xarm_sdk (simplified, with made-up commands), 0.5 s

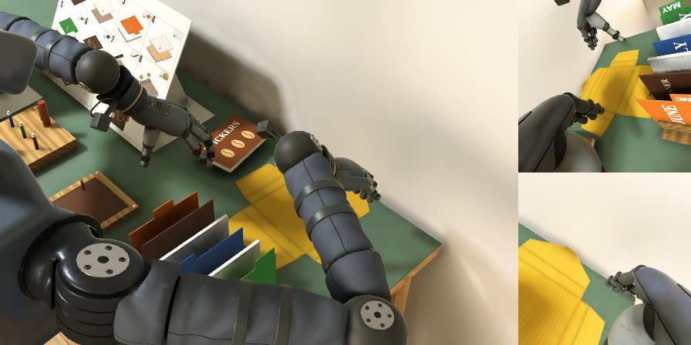R 544 -226 101, 1 0 -100, 99 -14 1, 96, tips 15 -12 123, 21 106 124, 4 106 125, -13 107 122, -28 104 102. L 416 44 126, 4 -5 -100, -65 76 -6, 96, tips 15 12 123, 21 -106 124, 4 -106 125, -13 -107 122, -28 -104 102. Camera -185 -735 1033, 52 50 -69, 68 -73 -1
right.set_servo_cartesian([544.4, -226.4, 100.6, 179.4, 0.0, 81.7])
right.set_gripper_position(850)
right.move_thumb(15.0, -12.1, 123.1)
right.move_index(21.1, 105.7, 124.2)
right.move_middle(4.0, 106.3, 125.3)
right.move_ring(-12.5, 106.7, 121.6)
right.move_little(-28.2, 104.4, 102.2)
left.set_servo_cartesian([416.0, 44.3, 126.4, -176.4, 0.2, -139.6])
left.set_gripper_position(850)
left.move_thumb(15.0, 12.0, 123.1)
left.move_index(21.1, -105.7, 124.2)
left.move_middle(4.0, -106.2, 125.3)
left.move_ring(-12.6, -106.9, 121.5)
left.move_little(-28.1, -104.4, 102.2)

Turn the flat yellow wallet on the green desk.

right.set_servo_cartesian([543.9, -224.8, 36.6, 179.5, 0.0, 81.8])
right.move_thumb(15.1, -10.6, 123.9)
right.move_index(21.1, 104.9, 124.6)
right.move_middle(4.0, 104.4, 125.3)
right.move_ring(-12.5, 105.7, 121.6)
right.move_little(-28.2, 103.4, 103.2)
left.set_servo_cartesian([416.2, 44.3, 126.4, -176.4, 0.2, -139.6])
